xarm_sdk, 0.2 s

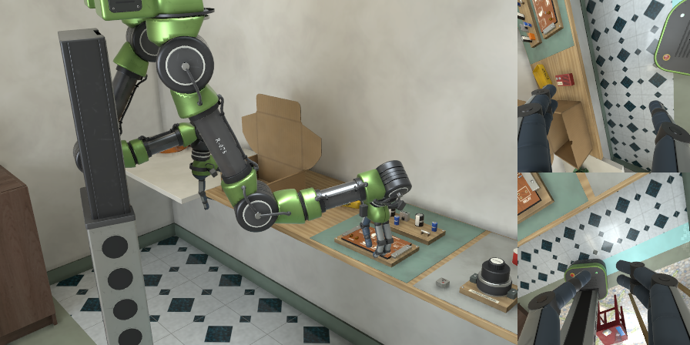R 544 -252 990, 0 0 -100, 0 -100 0, 36, tips 0 -27 146, 12 26 147, -12 26 147. L 263 227 1023, 50 3 -87, -87 -4 -50, 126, tips 0 75 145, 12 -74 147, -12 -74 147. Base. Camera -163 -1352 1721, 31 88 -36, 94 -35 -5
right.set_servo_cartesian([544.5, -251.8, 990.1, -179.8, -0.1, 0.0])
right.set_gripper_position(241)
right.move_thumb(0.0, -27.2, 145.7)
right.move_index(11.5, 25.7, 146.6)
right.move_middle(-11.5, 25.7, 146.6)
left.set_servo_cartesian([263.4, 227.4, 1023.3, -150.3, 0.2, -87.2])
left.set_gripper_position(850)
left.move_thumb(0.0, 75.2, 145.4)
left.move_index(11.5, -74.1, 146.5)
left.move_middle(-11.5, -74.1, 146.5)
base.move(0.0, 0.0, 0.0)

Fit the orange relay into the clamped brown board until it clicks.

right.set_servo_cartesian([545.5, -251.2, 989.7, -179.9, -0.1, 0.0])
right.set_gripper_position(242)
right.move_thumb(0.0, -27.5, 145.8)
right.move_index(11.5, 26.0, 146.7)
right.move_middle(-11.5, 26.0, 146.7)
left.set_servo_cartesian([264.4, 228.0, 1022.9, -150.3, 0.1, -87.2])
base.move(51.8, 30.3, 3.9)
